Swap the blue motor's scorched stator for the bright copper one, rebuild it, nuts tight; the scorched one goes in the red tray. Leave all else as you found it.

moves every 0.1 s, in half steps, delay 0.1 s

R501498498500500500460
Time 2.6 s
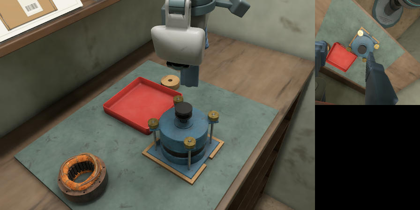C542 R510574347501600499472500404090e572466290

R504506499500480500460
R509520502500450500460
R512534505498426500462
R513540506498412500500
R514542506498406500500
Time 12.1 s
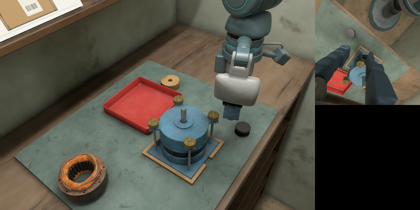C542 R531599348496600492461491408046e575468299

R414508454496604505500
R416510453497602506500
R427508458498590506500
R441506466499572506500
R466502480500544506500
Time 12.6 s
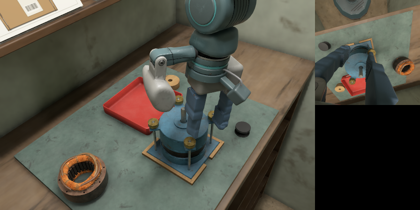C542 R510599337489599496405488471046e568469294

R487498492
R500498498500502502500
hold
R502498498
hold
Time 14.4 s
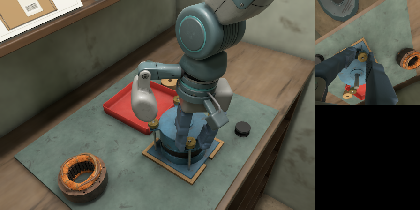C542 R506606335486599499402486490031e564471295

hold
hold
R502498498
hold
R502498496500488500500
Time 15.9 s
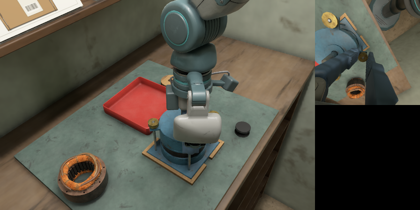C542 R510606332501599486509486401023e561474299

R516500503500380498500
R513500506501382498500
R513500506501382498500
R510500507501382499500
R508500509502380499500
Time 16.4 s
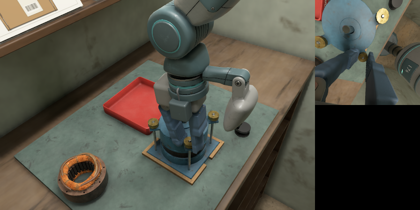C542 R513606334512599494590486459023e558474297

R504498511502380499500
R501498510502380498500
R499498510502380498500
R495498509502380499500
R497498505503406499500
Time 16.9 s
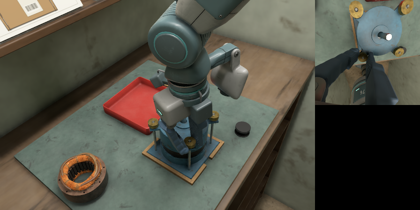C542 R512606338511599508581487558023e558473295

R499498502501450498500
hold
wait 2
R503498498502502499510
R503498498502502499508
hold
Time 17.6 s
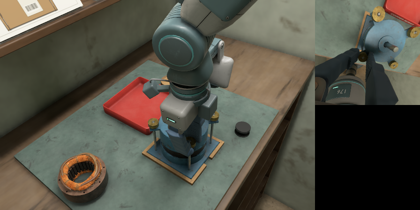C542 R512606338508599511558487580023e559472294

hold
R500498497501500502500
hold
R503498498500516500500
R506498495500546500500
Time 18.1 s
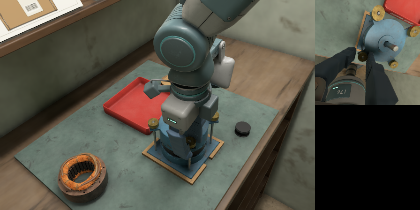C542 R512606338508599511558486580031e559472294

R509496493500578500500
R510496487500602500500
R509498484500612500500
R506498483500616500500
R502496484499616502500
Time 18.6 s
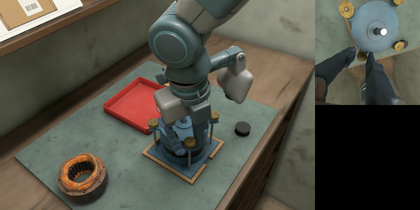C542 R514606336513599504596486525031e558473295

R499498484498616502500
R495498483498616500500
R492498486498616501500
R490498488500616500500
R489498489499616501500
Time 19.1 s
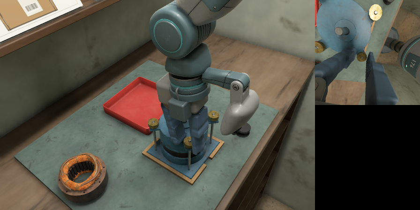C542 R513606333510599491572486431031e559474298

R487498491499616502500
R486498497499616502500
R488498500498616500500
R488498502498618500500
R489498505500618502500
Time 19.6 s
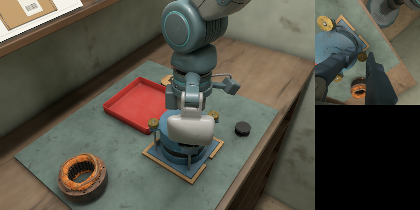C542 R509606332497599486479486403031e561473298

R492498506501616502500
R493498508500616503500
R494498510499616501500
R497498512500616500500
R500498513500616500500
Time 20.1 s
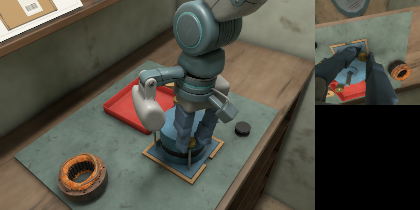C542 R506606334487599495406486469031e563471296

R503496512502616502500
R507496511500614502500
R509498510501612502500
R509498509500612500500
R512498505500612500500
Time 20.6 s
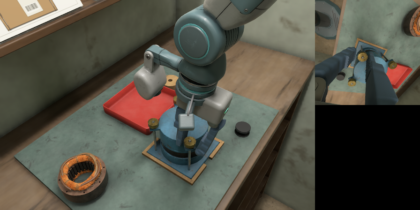C542 R507606338489599508423486562031e563471294

R514498501500614500500
R514500499500600500500
R509500498500558500500
R504500497500520500500
hold
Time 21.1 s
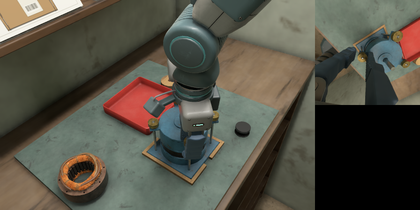C542 R509606339499599514495486599031e561471293

hold
R504500496500500500469
hold
hold
hold
hold
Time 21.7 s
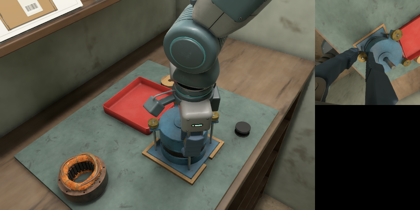C542 R510606339499599514497486599025e561471293

R502498498
R502498498500498500500
R500498498500480500500
R498498496500456500500
R494498494500428500500
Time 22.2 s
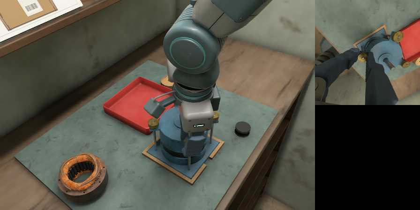C542 R509606339498599514488486598024e561471293

R493498493502404500500
R492498491502392501500
R493498487503390499500
R496498486503390500500
R498498486503388500500
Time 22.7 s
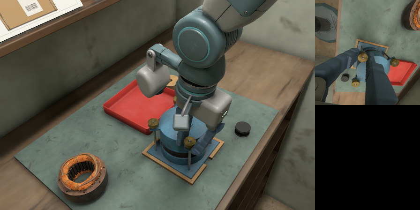C542 R507606337489599508418487556024e563471294

R500498484500386500500
R503498484500384500500
R506500483500382500500
R507500485502380500500
R511500485500380500500
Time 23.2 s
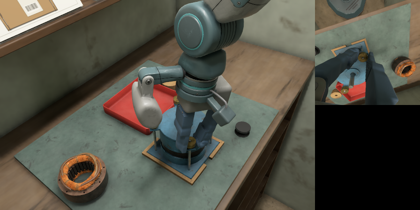C542 R507606334487599494409486461024e563471296

R514500487500380500500
R515500489501382498500
R517500492502382499500
R517500494500382500500
R518500498500380498500
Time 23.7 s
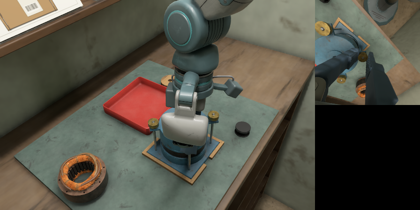C542 R509606332498599486488486402024e561473298

R518500499500380498500
R516500503500380498500
R515500506501380498500
R512500508501380498500
R511500509501382499500
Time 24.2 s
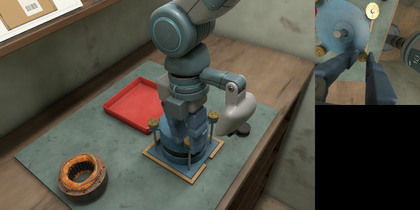C542 R512606333511599491579486440024e558475298

R506500510502382499500
R504500511502380499500
R501500510500380500500
R499500510500380498500
R495500509502380499500
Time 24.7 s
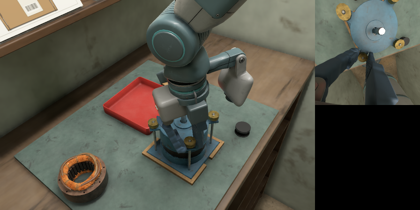C542 R513606337513599505592487537024e558474295

R495500506503402499500
R499500502501446498500
hold
hold
hold
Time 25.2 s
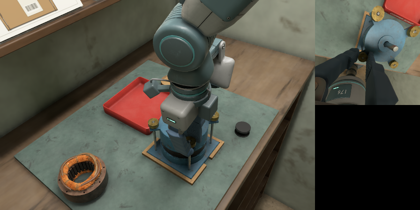C542 R512606338508599511559487580023e559472294

R503500498502498499510
R503500498502498499507
hold
hold
R502496496500514500500
R506496495500544500500
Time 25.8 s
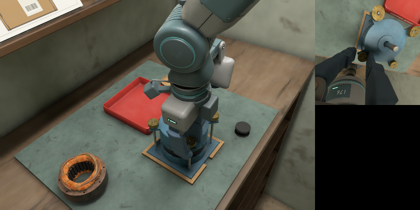C542 R512606338508599511558486580031e559472294

R511496491500576500500
R510496488499600501500
R507496485499612502500
R504498484500616500500
R501498482500616500500
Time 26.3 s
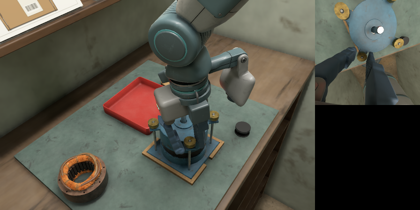C542 R514605336513599502598486517031e558473295

R499498482498616500500
R498498484498616500500
R493498487498616501500
R490498487500616500500
R489498488500616500500
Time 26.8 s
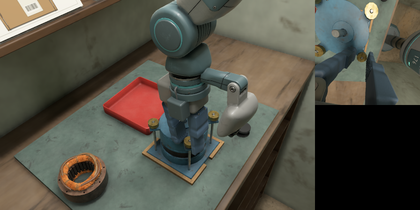C542 R512606333509599489565486426031e559474298

R489498492499616502500
R486498496499616502500
R488496500500616502500
R486498502500616502500
R489498504500616502500
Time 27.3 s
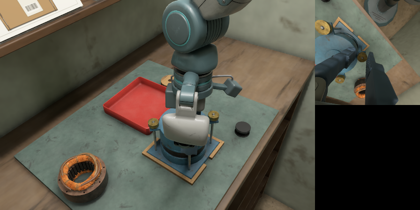C542 R509606332496599487471486405031e561473298

R490498507500616500500
R491496509498618501500
R493496510500618503500
R497496512501616503500
R500498513500616500500
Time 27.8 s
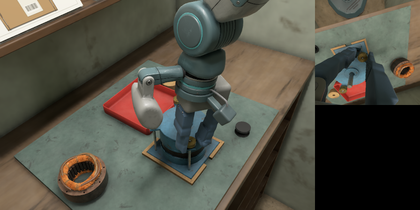C542 R506606335486599497404486477031e563471296

R502498512500616500500
R505498512500614500500
R509496510501612502500
R512496510501610502500
R512498506500612500500
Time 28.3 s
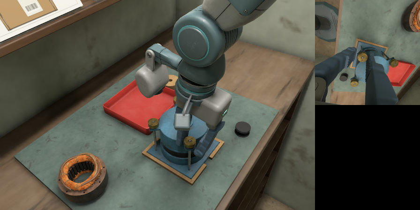C542 R507606338490599509428486568031e563471294

R514500502500614500500
R514500499500604500500
R511500497500562500500
R506500497500524500500
hold
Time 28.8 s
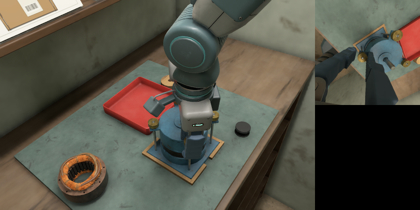C542 R510606339499599514496486599031e561471293

R502498496
R502498496500498500469
hold
hold
hold
hold
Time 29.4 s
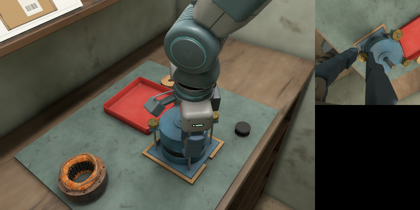C542 R510606339499599514496486599025e561471293

hold
hold
R500498496500484500500
R496498496500460500500
R492498493500430500500
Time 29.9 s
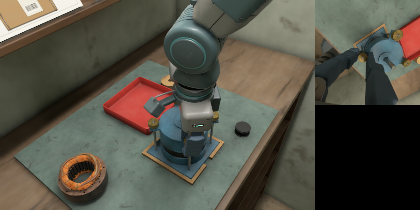C542 R510606339499599514493486599024e561471293

R491498491500406500500
R491498489502392501500
R493498487502390501500
R494498485503390500500
R497498484502390499500
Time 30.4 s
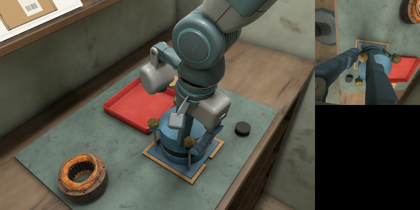C542 R507606338490599509425486565024e563470294

R499498482500388500500
R502498482500384500500
R506498481500382500500
R507498482500380500500
R511498482500382500500
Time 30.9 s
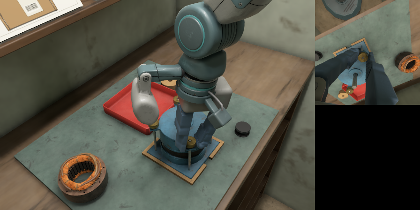C542 R506606335487599496405486472024e564471296

R515498485500382500500
R516498487501382498500
R518498491502380499500
R519498493499380498500
R517498496500382498500
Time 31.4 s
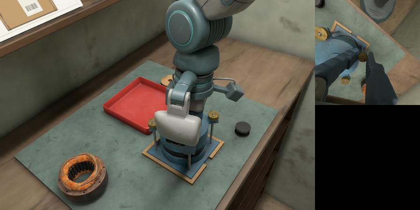C542 R509606332496599487476487404024e561473298

R518498499500382498500
R516498503500380498500
R515498506501380498500
R513498506501382498500
R511498509501382499500
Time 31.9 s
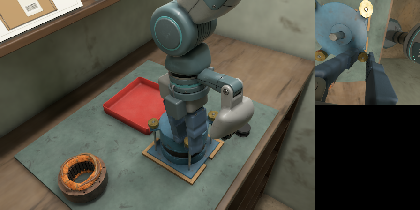C542 R512606333510599490571486431024e558474298

R507498510502382499500
R504498511502380499500
R502498510502380500500
R497498510502382498500
R495498509501382498500
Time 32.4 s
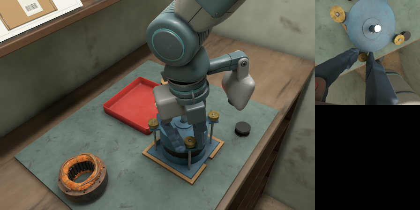C542 R513606336513599504596487526024e558473295

R495498506501398498500
R496498502501442498500
R500498497502480499500
hold
hold
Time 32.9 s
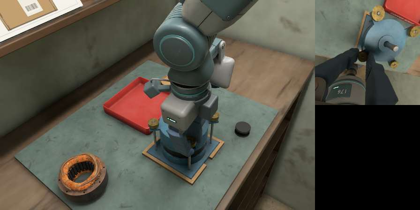C542 R512606338508599510558487580024e559472294

R502498496502502499510
R502498496502502499507
hold
hold
R502498496500512500500
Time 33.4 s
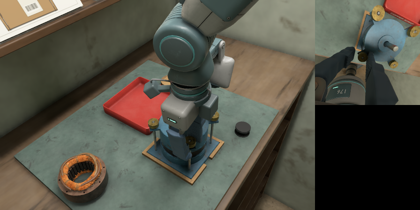C542 R512606338508599511558486580034e559472294

R505496494500540500500
R508496491500572500500
R509496489501598501500
R509496486500612500500
R507498483499618502500
